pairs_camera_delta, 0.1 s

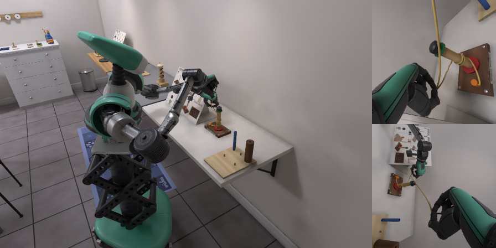R 133 -133 1129, 61 61 51, 1 -64 77, 0, tips 18 40 107, 19 53 109, 7 45 63, -10 43 56, -22 42 51. L 175 -109 1547, 29 62 73, -92 -2 39, 0, tips 17 -38 107, 19 -52 108, 7 -45 63, -10 -43 56, -22 -41 51. Base. Camera 840, -4 -85 -52

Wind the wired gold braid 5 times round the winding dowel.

R: position x=-9 y=+49 z=-15 rotation rx=-0.1 ry=-1.7 rz=+1.9 thumb thumb_x=+1 thumb_y=+12 thumb_z=-8 index index_x=+3 index_y=-12 index_z=-8 middle middle_x=+0 middle_y=+0 middle_z=+0 ring ring_x=+0 ring_y=+0 ring_z=+0 little little_x=+1 little_y=-1 little_z=+1 | L: position x=-34 y=+39 z=-13 rotation rx=-0.1 ry=+1.9 rz=-3.1 thumb thumb_x=+1 thumb_y=-9 thumb_z=-5 index index_x=+2 index_y=+8 index_z=-6 middle middle_x=+0 middle_y=+0 middle_z=+0 ring ring_x=+0 ring_y=+0 ring_z=+0 little little_x=+1 little_y=+1 little_z=+0 | base forward=+0 left=+0 turn_left=+0.0
